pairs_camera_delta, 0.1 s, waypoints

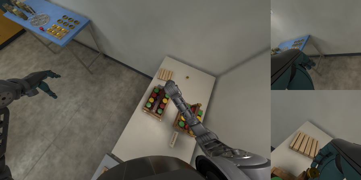R 279 -27 825, -1 33 94, 51 -81 29, 19, tips 15 29 124, 23 64 125, 6 62 124, -10 43 56. L -411 -21 467, 0 34 94, 18 93 -33, 96, tips 15 12 123, 21 -106 124, 4 -106 125, -13 -107 122. Base. Camera 1722, 0 -34 -94

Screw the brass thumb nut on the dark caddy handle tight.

R: position x=-1 y=+0 z=+0 rotation rx=-0.5 ry=+9.2 rz=+24.1 grip=-14 thumb thumb_x=+2 thumb_y=+19 thumb_z=-6 index index_x=-1 index_y=-10 index_z=-3 middle middle_x=+0 middle_y=-5 middle_z=-2 ring ring_x=+0 ring_y=+0 ring_z=+0 | L: position x=+0 y=+0 z=+0 rotation rx=+0.0 ry=+0.1 rz=+0.0 | base forward=+0 left=+0 turn_left=+0.0
